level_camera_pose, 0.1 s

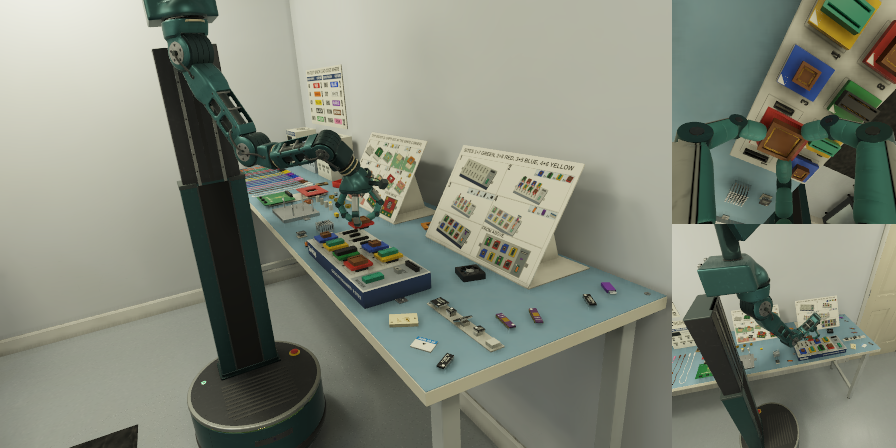R 24 402 1178, 0 100 1, -93 1 -36, 43, tips 0 -30 136, 26 15 137, -26 15 137. Base. Camera 509, -4 32 95, 99 11 0
R506600544500600501407501464043t500500500i500500500m500500500 B500500500

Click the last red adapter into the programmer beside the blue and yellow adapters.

R506601545500600500407500464028t500501500i494496497m507497497
